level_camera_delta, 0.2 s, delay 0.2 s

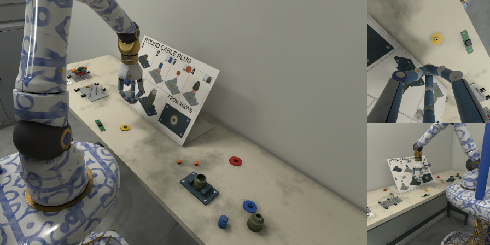R -157 509 811, 1 100 0, -89 1 46, 8, tips 0 -12 146, 11 6 146, -9 6 146. Base. Camera 612, 5 60 80, 100 -9 0

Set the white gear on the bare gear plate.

R411505587500496501492t500502499i497498498m503498498 B500500500
